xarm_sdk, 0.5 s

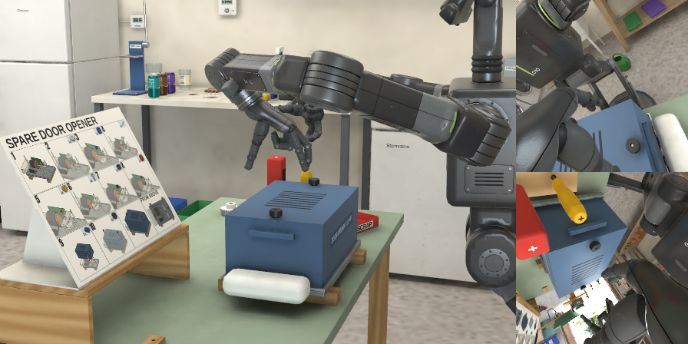R 471 -139 323, 39 90 -18, -76 21 -61, 96, tips 15 -12 123, 23 106 124, 6 106 125, -10 40 66, -21 39 60. L 420 215 296, 0 0 -100, 99 16 0, 96, tips 15 12 123, 23 -106 124, 6 -106 125, -10 -40 66, -21 -39 60. Base. Camera 59 1720 630, 25 -94 -22, -97 -26 0
right.set_servo_cartesian([470.9, -138.8, 322.8, -106.4, 50.6, -36.3])
right.set_gripper_position(850)
right.move_thumb(15.1, -12.3, 123.0)
right.move_index(23.2, 105.6, 124.3)
right.move_middle(6.1, 106.3, 125.3)
right.move_ring(-10.1, 39.8, 66.2)
right.move_little(-21.1, 38.9, 60.1)
left.set_servo_cartesian([420.0, 215.2, 295.5, -179.8, 0.0, 99.5])
left.set_gripper_position(850)
left.move_thumb(15.1, 12.3, 123.0)
left.move_index(23.2, -105.6, 124.3)
left.move_middle(5.9, -106.2, 125.3)
left.move_ring(-9.7, -39.7, 66.5)
left.move_little(-21.0, -38.9, 60.1)
base.move(0.0, 0.0, 0.0)

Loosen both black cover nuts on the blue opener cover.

right.set_servo_cartesian([427.9, -65.0, 298.0, -170.8, 47.8, -95.9])
right.move_thumb(14.9, -12.0, 123.1)
right.move_index(22.6, 105.6, 124.2)
right.move_middle(5.4, 106.3, 125.3)
right.move_ring(-10.3, 40.2, 66.1)
right.move_little(-21.5, 39.1, 60.7)
left.set_servo_cartesian([419.9, 215.8, 296.0, -179.8, 0.0, 99.5])
left.move_thumb(15.1, 12.0, 123.1)
left.move_index(22.6, -105.6, 124.2)
left.move_middle(5.5, -106.2, 125.3)
left.move_ring(-9.8, -39.7, 66.2)
left.move_little(-21.4, -39.1, 60.7)
base.move(-0.2, -0.2, 0.0)
